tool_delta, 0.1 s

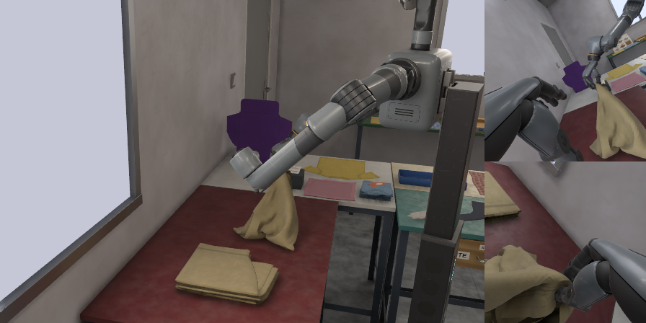R 175 666 1899, 0 100 0, -100 0 -7, 1, tips 16 34 124, 24 51 125, 6 54 126, -13 47 121. L 58 554 1511, 14 85 51, 6 50 -86, 96, tips 17 13 122, 29 -106 123, 6 -107 125, -18 -107 121. Base. Camera 911, 1 32 95, 100 -3 0

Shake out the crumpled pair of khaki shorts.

R501506460493500502499t504534484i498479490m500487493r499500500 L500500500
